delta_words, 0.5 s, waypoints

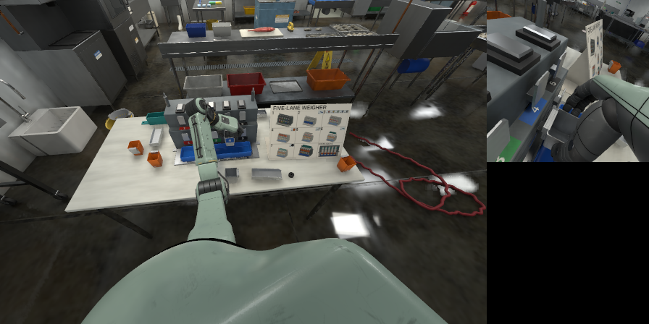R -75 604 665, -4 96 26, 99 1 12, 59, tips 20 17 149, 30 95 150, 8 95 150, -13 48 79. Base. Head -38 52. Camera 747, 0 79 62, 100 0 0

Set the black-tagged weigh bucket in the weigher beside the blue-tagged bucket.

R up 35 near 10 ccw 4 tipright 1 open 3t500497500i500502500m500503500r500500501
